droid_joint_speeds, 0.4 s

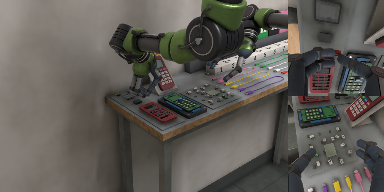R joints 8 -7 92 42 -114 -6, 413 -106 82, 31 65 -70, 95 -27 18, 85, tips 0 -51 146, 12 50 146, -12 50 146. L joints 4 6 78 46 -85 84, 505 157 35, 4 -9 -99, 5 -99 10, 3, tips 0 11 130, 12 -10 131, -12 -8 130. Torso joints 775. Base. Camera -349 811 534, 72 -54 -42, -61 -79 -3

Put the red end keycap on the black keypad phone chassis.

[0.00, 0.00, 0.00, 0.00, 0.00, 0.00, 0.33, 0.000, 0.000, 0.000, 0.000, 0.000, 0.000, 0.000, 0.000, 0.000, -0.51, -0.01, 0.14, -0.80, -0.49, -0.77, 0.99, 0.000, 0.000, 0.000, 0.000, 0.000, 0.000, 0.000, 0.000, 0.000, 0.000, 0.000, 0.000, 0.000]
